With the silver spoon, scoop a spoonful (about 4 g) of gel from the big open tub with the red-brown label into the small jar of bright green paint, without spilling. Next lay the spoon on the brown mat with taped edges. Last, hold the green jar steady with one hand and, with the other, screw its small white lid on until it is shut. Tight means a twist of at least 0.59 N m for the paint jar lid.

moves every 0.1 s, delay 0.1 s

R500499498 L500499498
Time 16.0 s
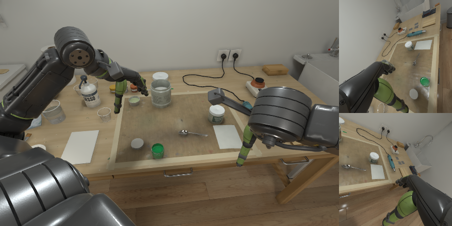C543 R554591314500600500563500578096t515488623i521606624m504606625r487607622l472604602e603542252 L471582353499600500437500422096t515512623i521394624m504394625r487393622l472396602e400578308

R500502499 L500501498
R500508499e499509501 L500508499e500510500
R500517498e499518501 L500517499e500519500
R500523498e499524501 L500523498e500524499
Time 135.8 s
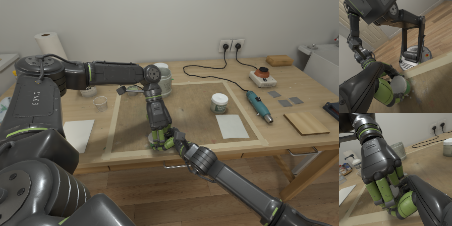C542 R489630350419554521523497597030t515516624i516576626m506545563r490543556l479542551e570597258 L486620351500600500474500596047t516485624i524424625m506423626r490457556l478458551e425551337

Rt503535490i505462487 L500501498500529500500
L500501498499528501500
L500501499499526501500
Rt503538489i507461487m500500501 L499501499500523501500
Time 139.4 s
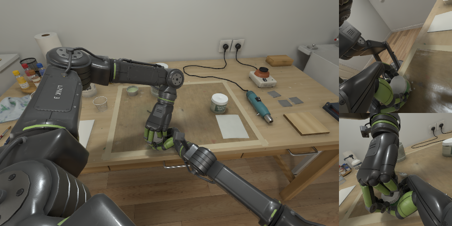C542 R488630350419554522524497597030t518515625i514575625m506545563r489544556l478542551e570598258 L486620351501600500544500590047t516486624i525424625m505424625r490457556l478458551e439549342

Lt493454483m501522493
hold
hold
hold
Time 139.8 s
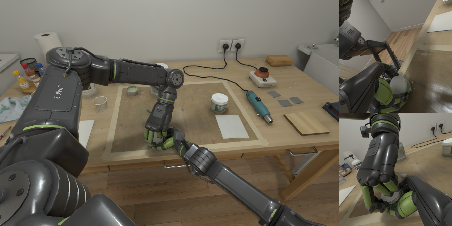C542 R489630350419554522524497597030t519515625i514575625m506545563r489544556l478542551e570598258 L486620351501600500544500590047t515486624i525424625m506424625r490457556l478458551e438549342

hold
hold
hold
Lt497454483
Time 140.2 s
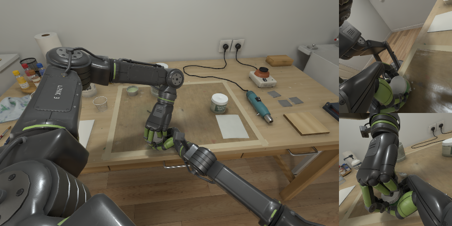C542 R489630350419554522524496597030t519515625i514575625m506545563r489544556l478542551e570598258 L486620351501600500543500590047t514486624i525424625m506424625r490457556l478458551e438549342

hold
hold
hold
hold
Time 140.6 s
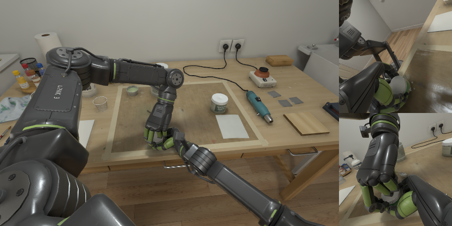C542 R489630350419554522524496597030t519515625i514575625m506545563r489544556l478542551e570598258 L486620351501600500543500590047t514486624i525424625m507424625r490457556l478458551e438549342

hold
hold
Lt498454484
hold
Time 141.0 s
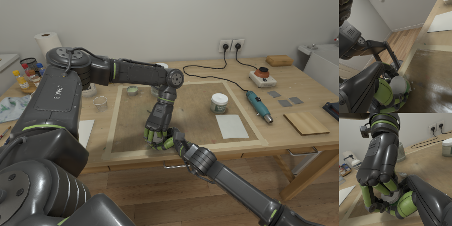C542 R489630350419554522524496597030t519515625i514575625m506545563r489544556l478542551e570598258 L486620351501600500543500590047t514486624i525424625m507424625r490457556l478458551e438549342

hold
hold
hold
hold
